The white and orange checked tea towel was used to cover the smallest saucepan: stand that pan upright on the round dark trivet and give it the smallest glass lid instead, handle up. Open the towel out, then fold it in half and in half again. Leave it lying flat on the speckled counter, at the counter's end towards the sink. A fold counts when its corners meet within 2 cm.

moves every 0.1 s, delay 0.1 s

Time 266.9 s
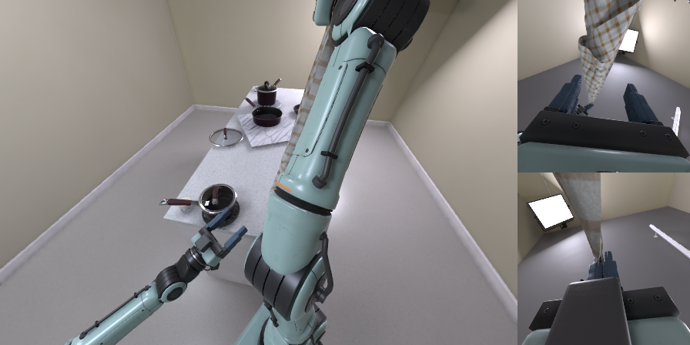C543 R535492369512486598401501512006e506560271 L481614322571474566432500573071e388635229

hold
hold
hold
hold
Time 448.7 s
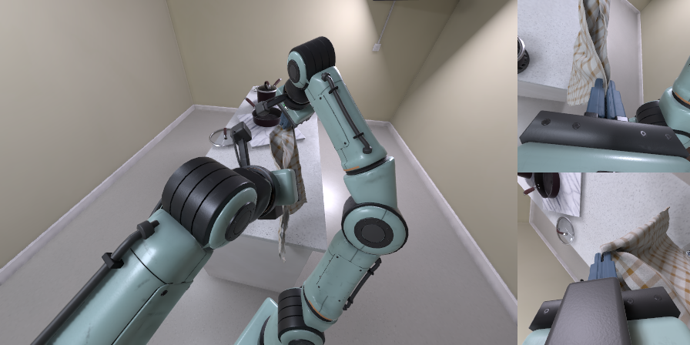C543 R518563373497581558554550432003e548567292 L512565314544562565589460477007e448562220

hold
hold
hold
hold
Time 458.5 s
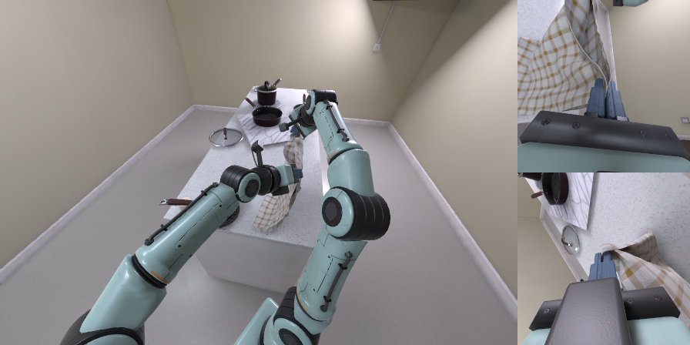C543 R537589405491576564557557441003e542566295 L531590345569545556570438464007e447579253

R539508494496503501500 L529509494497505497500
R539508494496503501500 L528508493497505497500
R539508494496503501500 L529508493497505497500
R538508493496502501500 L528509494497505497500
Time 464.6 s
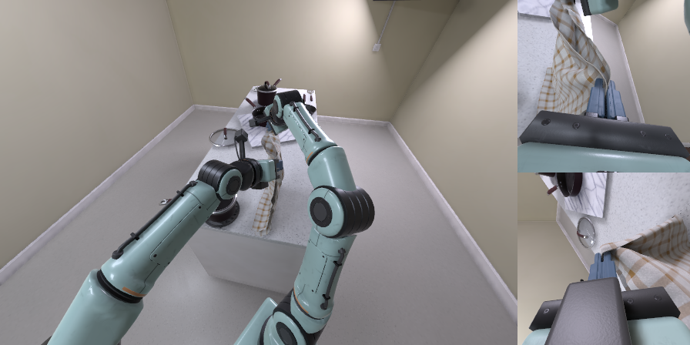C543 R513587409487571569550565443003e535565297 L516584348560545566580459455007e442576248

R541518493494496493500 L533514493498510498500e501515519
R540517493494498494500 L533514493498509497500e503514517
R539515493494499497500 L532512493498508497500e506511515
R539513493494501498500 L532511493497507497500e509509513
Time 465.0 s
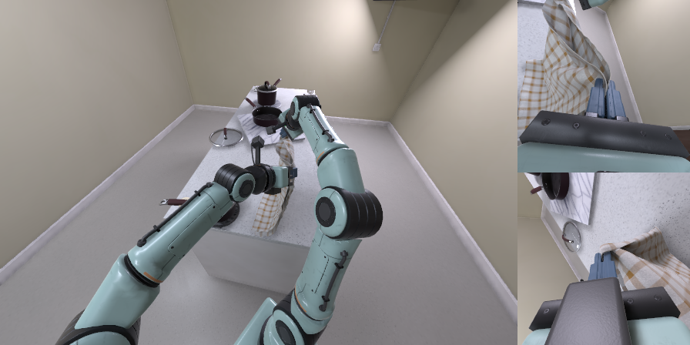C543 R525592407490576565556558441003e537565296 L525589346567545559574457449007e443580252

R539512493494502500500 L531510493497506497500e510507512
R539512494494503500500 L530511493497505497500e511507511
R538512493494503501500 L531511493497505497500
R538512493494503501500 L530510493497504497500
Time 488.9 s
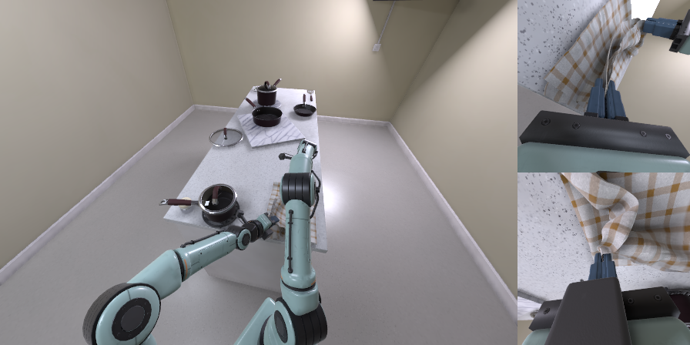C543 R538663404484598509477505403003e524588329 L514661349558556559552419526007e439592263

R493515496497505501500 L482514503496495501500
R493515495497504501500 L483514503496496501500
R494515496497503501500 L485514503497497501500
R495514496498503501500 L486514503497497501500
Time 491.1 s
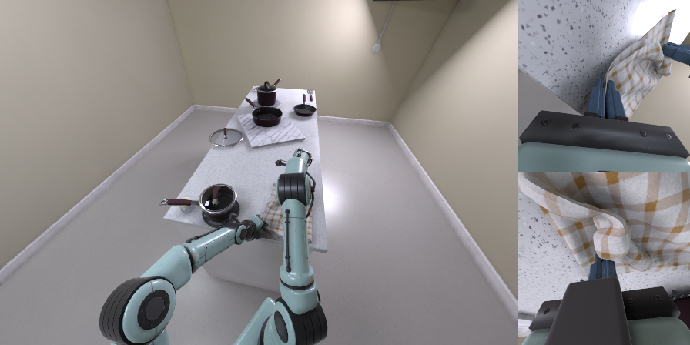C543 R535672401483598505469499405003e522590331 L505674351547571552557431543007e445593266

R500500501500500500507
hold
hold
R500500500
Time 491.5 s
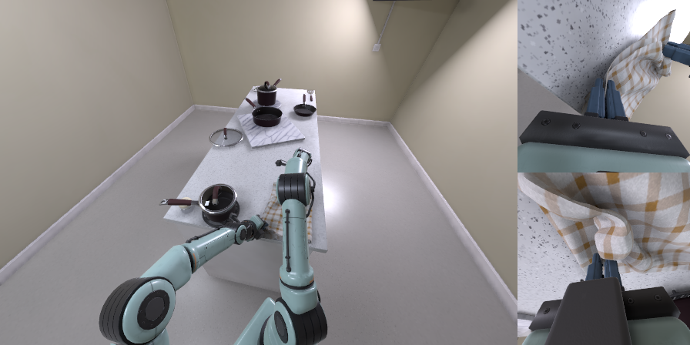C543 R535672401483598505469499405009e522590331 L505674351547571552557431543007e445593266

hold
R500500500500500500517
L500503500
R500499500500500500509
hold
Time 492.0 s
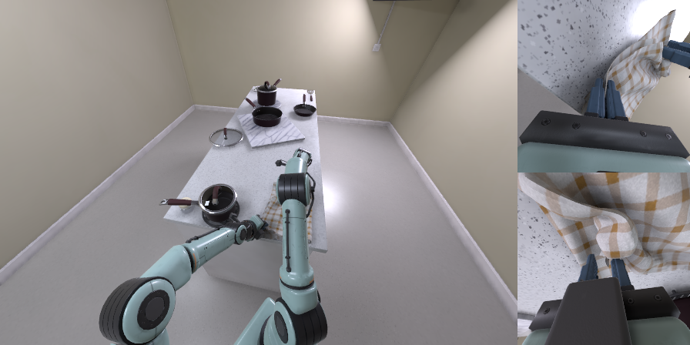C543 R535672401483598505469500405035e522590331 L505674351547571552557431543007e445593265

hold
hold
R499497501500499500504
R498491502500498499500
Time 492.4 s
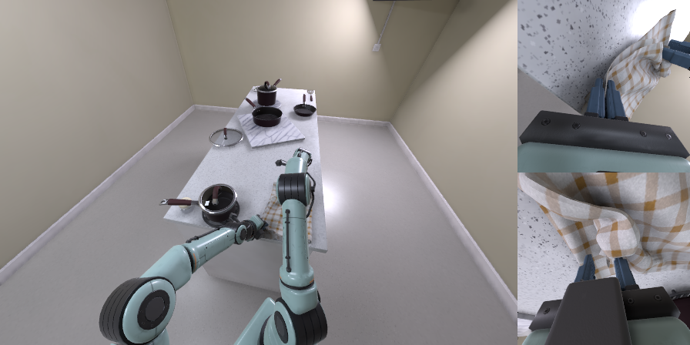C543 R535672401483598505469500405039e522590331 L505674351547571552557431543007e445593265

R497484504500496498507
R495478505499494498500
R493476508499493498506
R489478511499493498500
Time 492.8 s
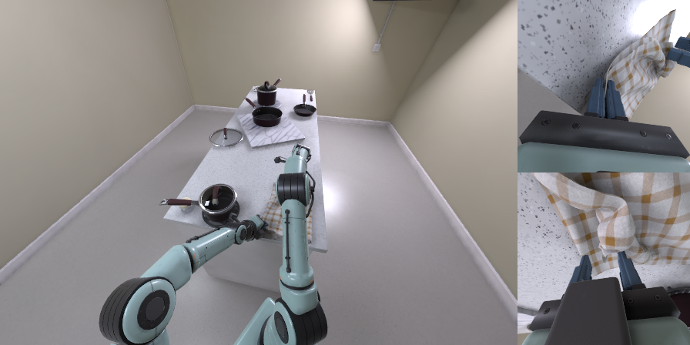C543 R533666402484599504474500403052e522589330 L505674351547571552557431543007e445593265

R486486515500495498503
R483497518
R481505520500499500503
R481509521
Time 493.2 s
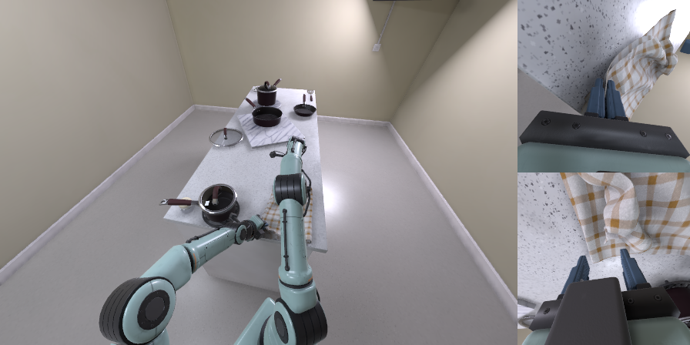C543 R528662408486599503479500402058e520594334 L505674351547571552557431543007e445593265

R482509521
R484508518
R488506513
hold
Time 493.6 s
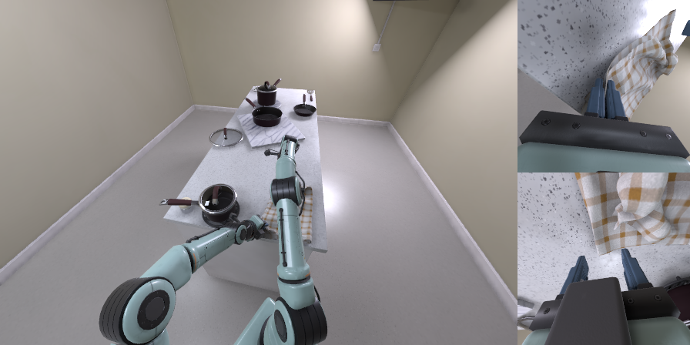C543 R522665414486599502479499402058e519603339 L505674351547571552557431543007e445593265

R498501503500500500503
hold
hold
hold
hold
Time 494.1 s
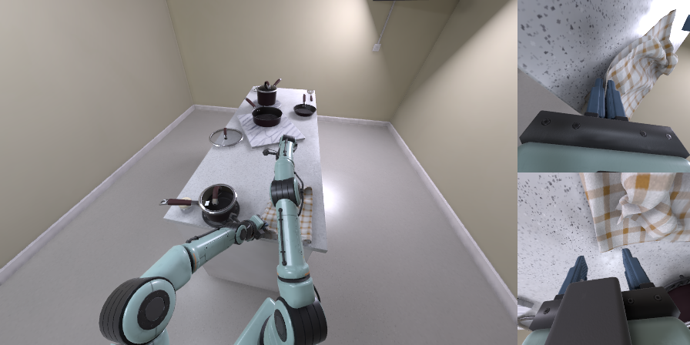C543 R522665415486599502479499402061e519604339 L505674351547571552557431543007e445593265

hold
R499502498500500500488
R497505495500500500474
R496507491
R495509489500500500485
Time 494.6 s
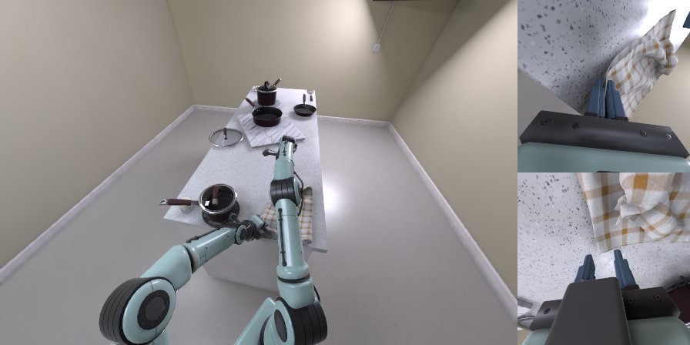C543 R521667413486599503479500402035e518602338 L505674351547571552557431543007e445593265

R494509488
R494509488500500500488
R494509488
R495509489500500500495
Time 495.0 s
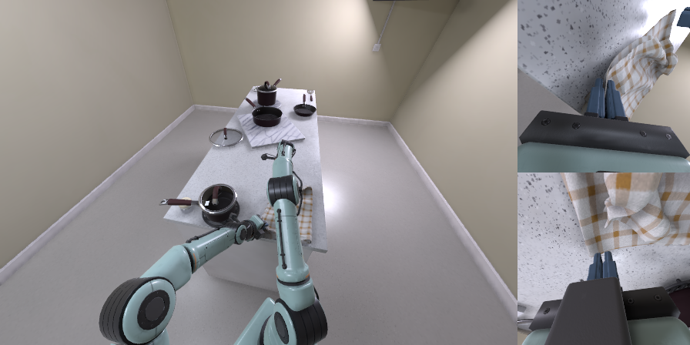C543 R519669409486599503479500402005e516597335 L505674351547571552557431543007e445593265

R496511491
R497512493
R499513495
R499513497
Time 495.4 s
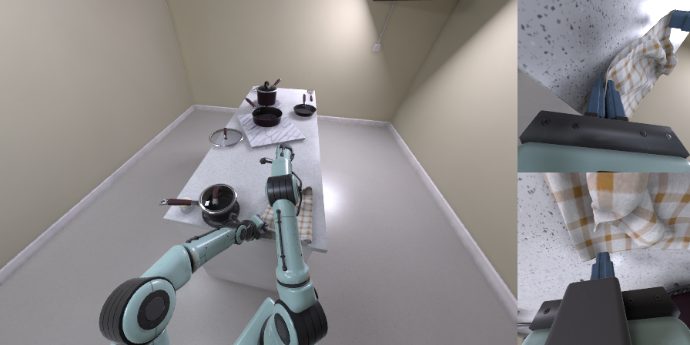C543 R518673406486599503479500402000e515595334 L505674351547571552557431543007e445593265

R500512499
R500511500
R500508502
R500504503
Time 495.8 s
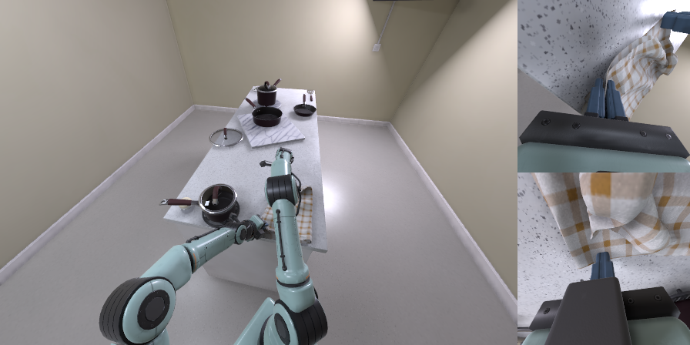C543 R518677406486599503479500402000e514595334 L505674351547571552557431543007e445593265

R500503506
R500503508
R500502509
R500502509
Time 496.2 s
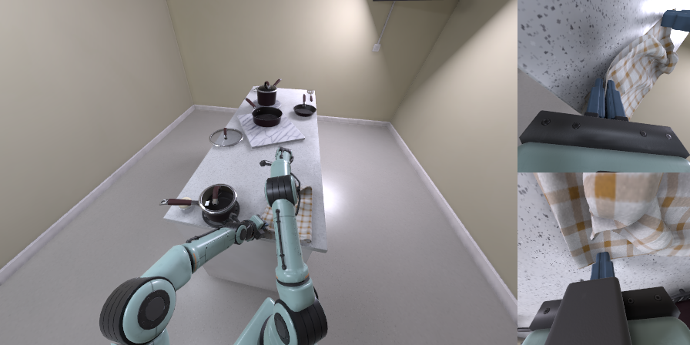C543 R518677408486599502479499402000e515598336 L505674351547571552557431543007e445593266

R500502510
R500502510
R500503510
R501502508
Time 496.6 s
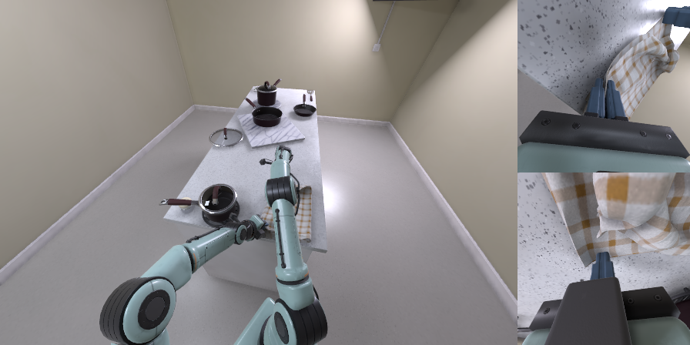C543 R518677411486599502479499402000e515601338 L505674351547571553557430543007e445593266

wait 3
R500503502
hold
R500502502
R500497502
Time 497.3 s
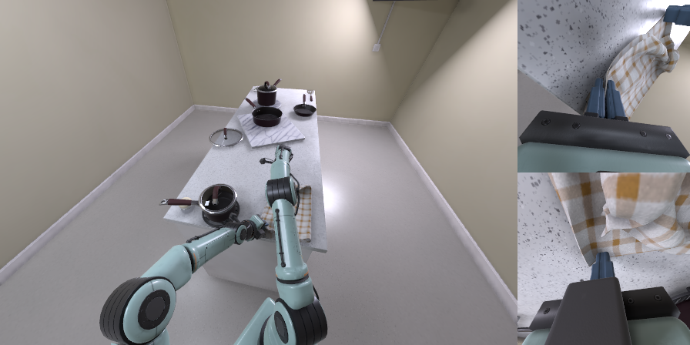C543 R518677412486599502479499402000e515602338 L505674351547571553557430543007e445593266

R500492501
R501483501
R502478502501500500500
R504481510502500499500
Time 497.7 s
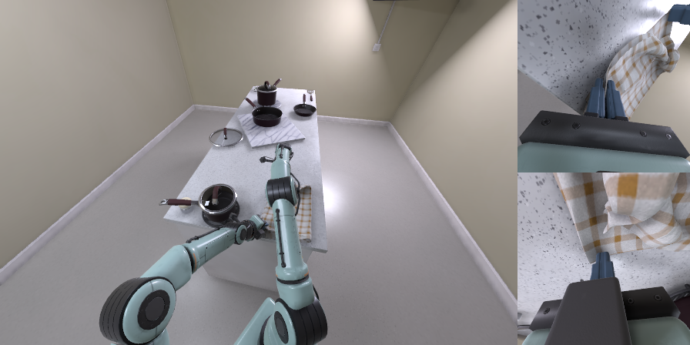C543 R518672412486599503479500402000e516601337 L505674351547571552557431543007e445593265

R505488519504500499500
R507496526505500498500
R507500528505501499500
R508507522504501499500
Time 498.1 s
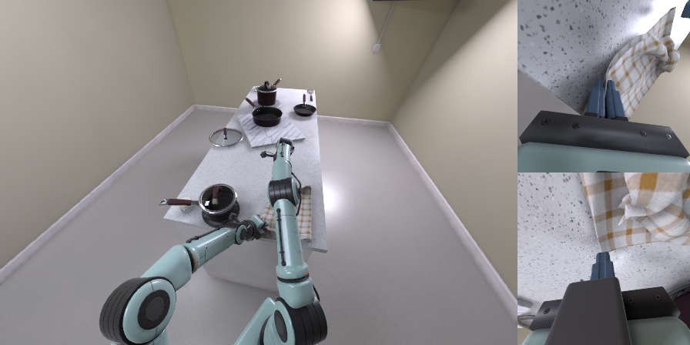C543 R520669419487599508479505402000e518607340 L505674351547571552557431543007e445593265

R508513515
R507515507
R505514503501500500500
R504509501
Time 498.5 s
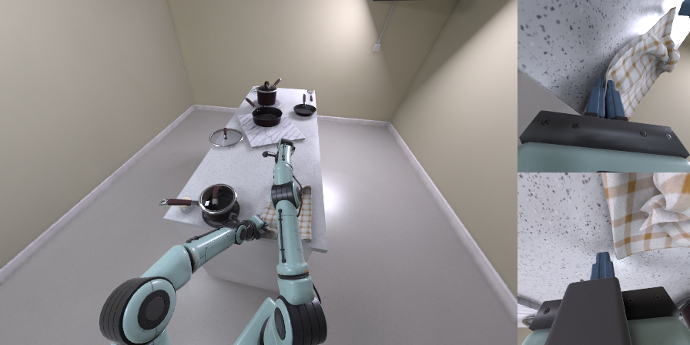C543 R523674423488599510478507403000e520613343 L505674351547571552557431543007e445593265

hold
hold
hold
R494499502
R486499503
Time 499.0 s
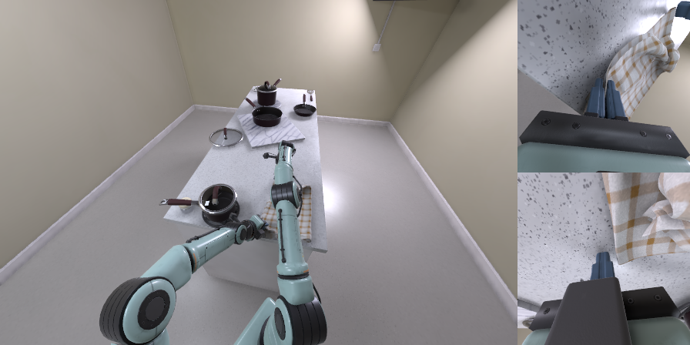C543 R523675423488599510479507403000e520613343 L505674351547571552557431543007e445593265

R476498503
R471498500499500499500
R474498488498500498500
R480500475496500497500
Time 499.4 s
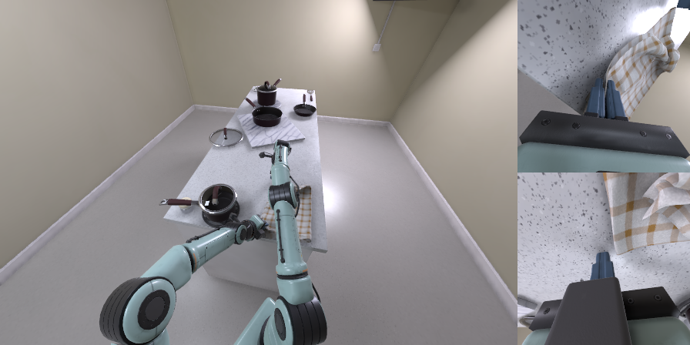C543 R515674423488599510479507403000e516613343 L505674351547571552557431543007e445593265

R487501462495500496500
R490502457494500496500
R492503456495500496500e480462475
R493504459495500496500e484469477
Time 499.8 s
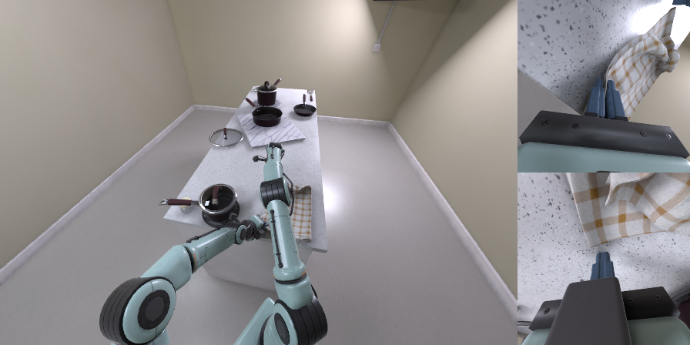C543 R510674412492600504479503402000e509598335 L505674351547571552557431543007e445593265

R496506466
R499506475
R501507483499500499500
R501506488
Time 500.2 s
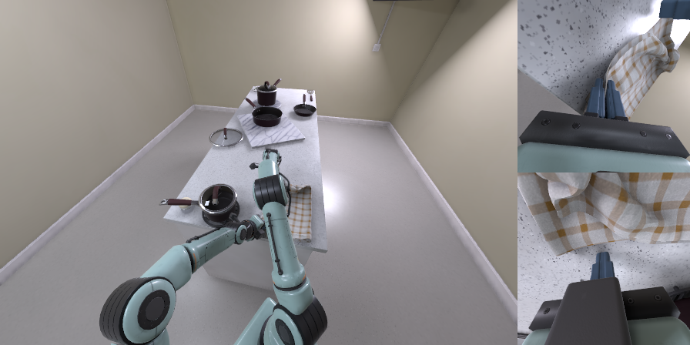C543 R509676400495600501479500402000e506591329 L505674351547571552557431543007e445593265

R501504493
hold
hold
hold
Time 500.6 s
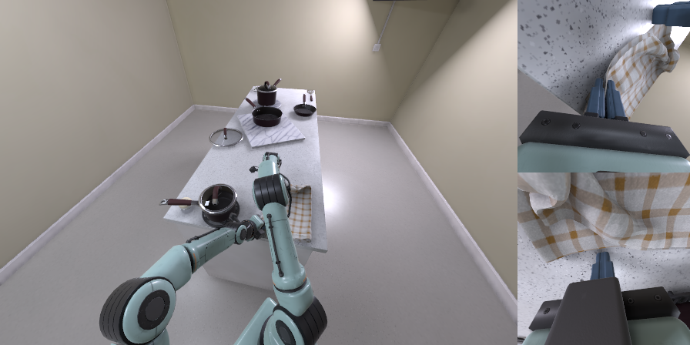C543 R509677398496600501479500402000e506590328 L505674351547571552557431543007e445593265

R501500500
R503500499
R504499499
R505498499
R504498499
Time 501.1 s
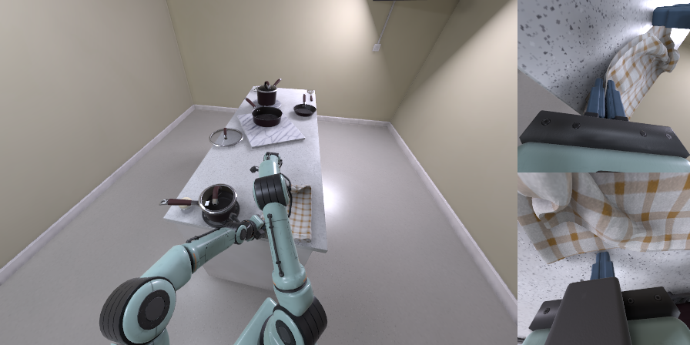C543 R510677398496600501479500402000e506590328 L505674351547571552557431543007e445593265

R505498499
R505497499
R506497499
R507497499
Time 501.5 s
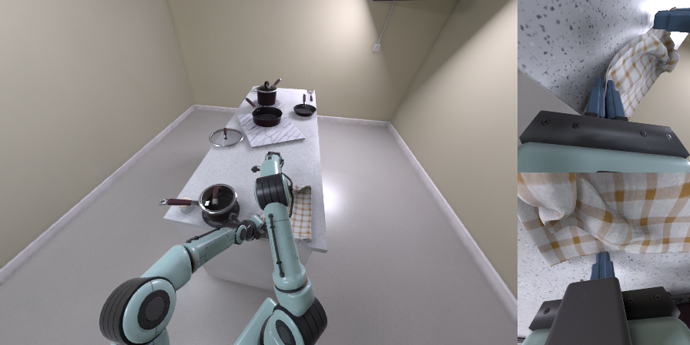C543 R512676397496600501479500402000e507589328 L505674351547571552557431543007e445593265

R508498499
R507499499
R506499499
hold
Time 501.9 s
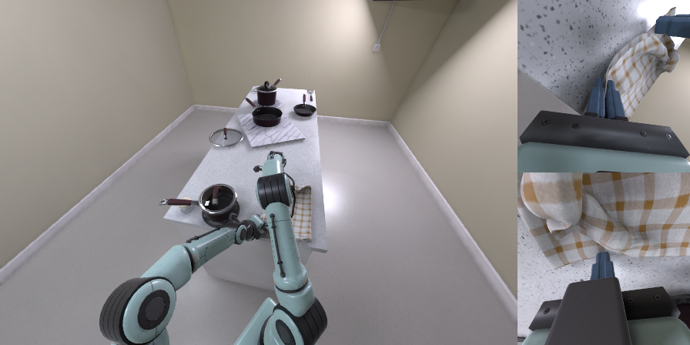C543 R514675397496600501479500402000e508588327 L505674351547571552557431543007e445593265

hold
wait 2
R497501504
R493501508
R490501513
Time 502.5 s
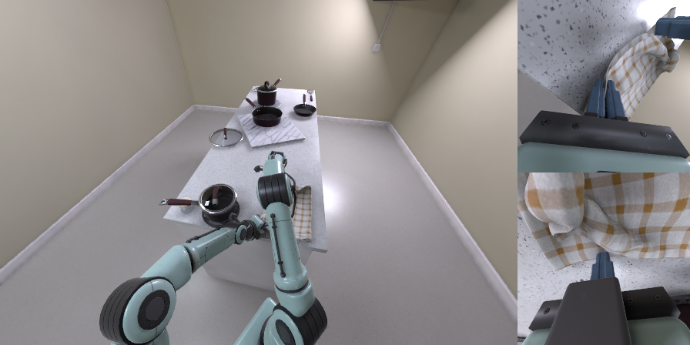C543 R514675397496600501479500402000e508589328 L505674351547571552557431543007e445593265

R488502515
R490504514
R492506511
R497508506
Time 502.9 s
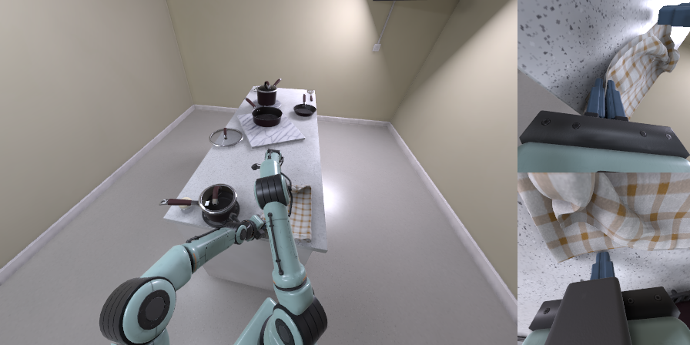C543 R511676402496600501479500402000e506594331 L505674351547571552557431543007e445593265

R499507503
R500505501
R500503501
hold
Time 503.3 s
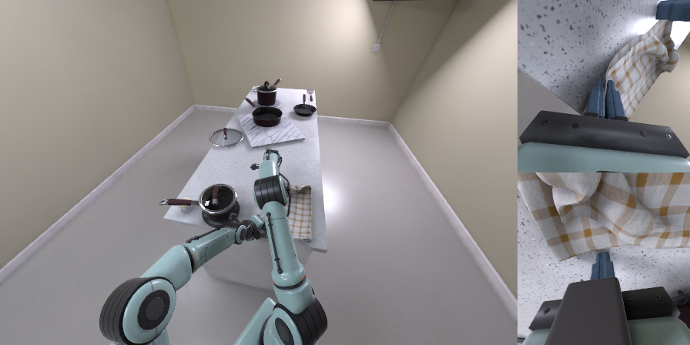C543 R510678403496600501479500402000e506595332 L505674351547571552557431543007e445593266

hold
R501502501
R502500500
R504500500
R505500500
R506500499
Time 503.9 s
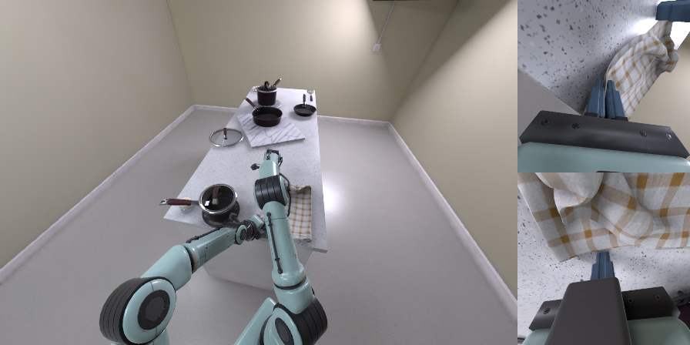C543 R511678403496600501479500402000e507595332 L505674351547571552557431543007e445593265

R505500499
R505500499
hold
R502500500
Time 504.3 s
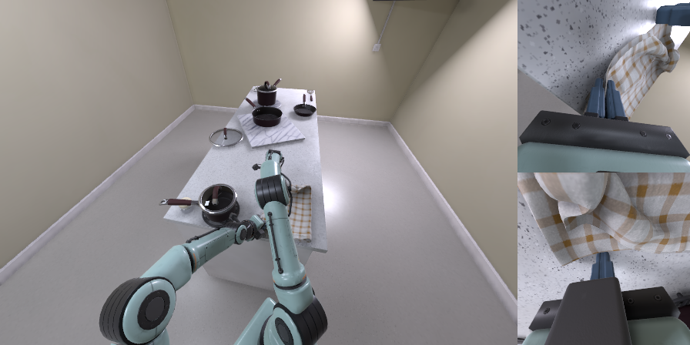C543 R513678403496600501479500402000e507594332 L505674351547571552557431543007e445593265

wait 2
R501499500
R502498500
R503497499
R504497499
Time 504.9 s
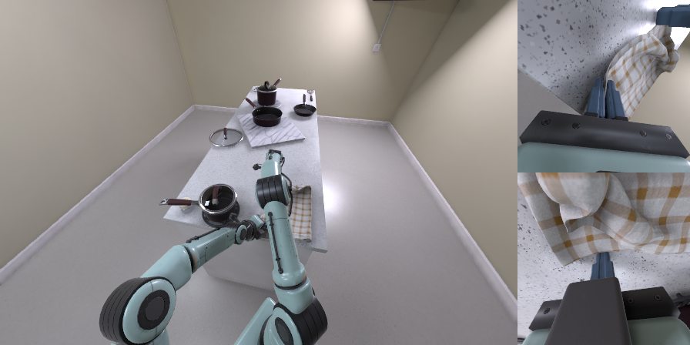C543 R513677402496600501479500402000e508594332 L505674351547571552557431543007e445593265

R505498499
R506498499
R507498499
R508498499
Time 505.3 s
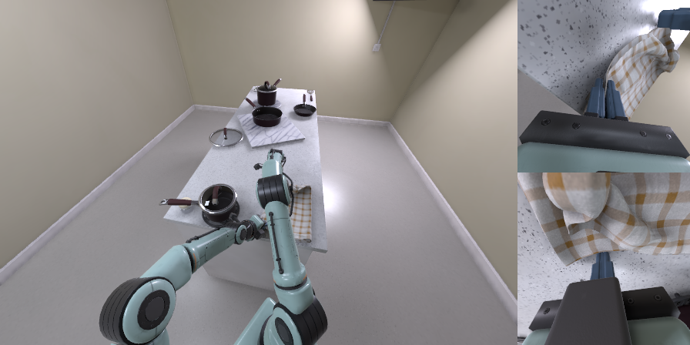C543 R515676402496600501479500402000e509593331 L505674351547571552557431543007e445593265

R507499499
R506500499
R504500499
hold
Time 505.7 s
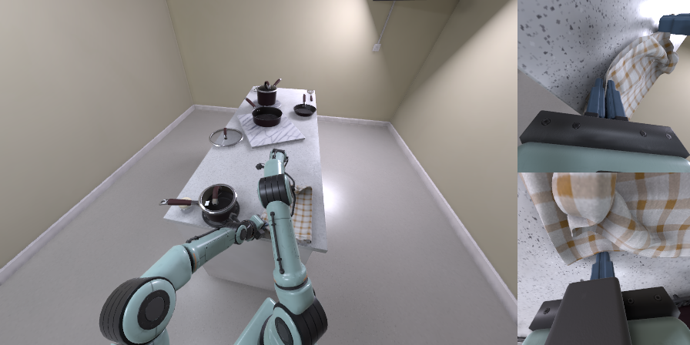C543 R517676402496600501479500402000e510592331 L505674351547571552557431543007e445593265

hold
hold
hold
R496498503
R493495505
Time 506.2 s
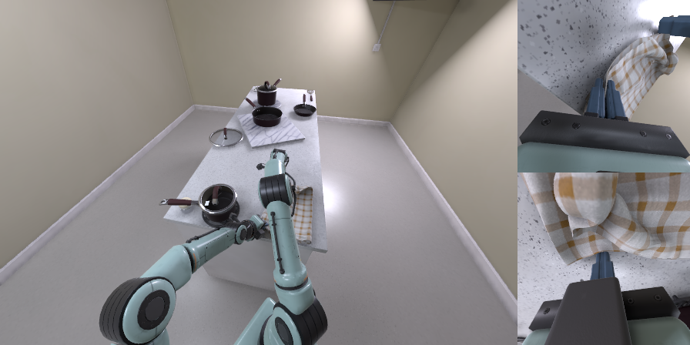C543 R517676402496600501479500402000e510592331 L505674351547571552557431543007e445593265

R493489510500499502500
R498483513500499503515
R507483518500500503500
R513486521500500502531
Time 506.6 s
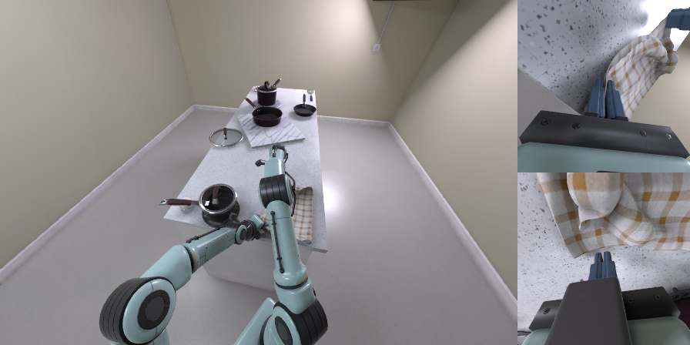C543 R516671406494600501480499402015e511595333 L505674351547571552557431543007e445593265

R518493523
R520498524501500501511
R518501521
R515501516
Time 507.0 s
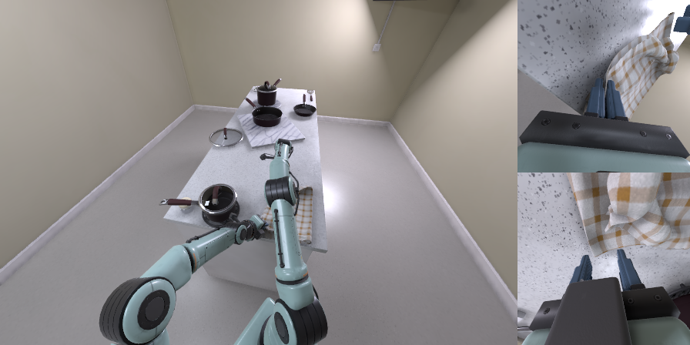C543 R523669413492600501479500402045e516603339 L505674351547571552557431543007e445593265

R508501510500500500500
hold
R501500502
hold
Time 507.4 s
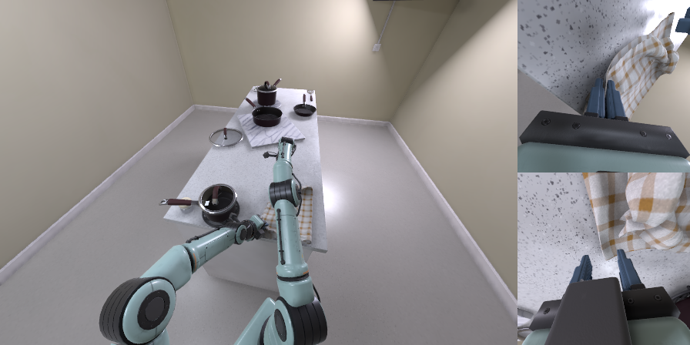C543 R525669416492600501479500402045e518608341 L505674351547571552557431543007e445593265

hold
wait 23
R499505499500500499494
R498511498500500499490
R497516497
